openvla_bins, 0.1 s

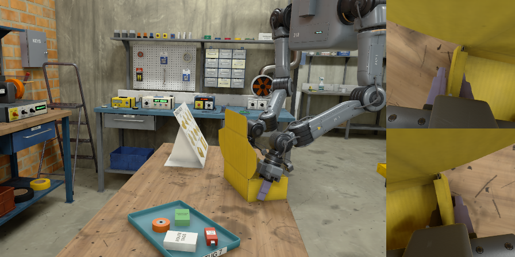R 181 191 1371, -38 91 15, -22 -25 94, 16. L 240 243 1131, -36 93 5, -26 -16 95, 18. Base. Camera 482, 3 -98 -20

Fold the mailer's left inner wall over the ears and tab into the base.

128 128 128 128 128 128 36 128 128 128 128 128 128 83 128 128 128
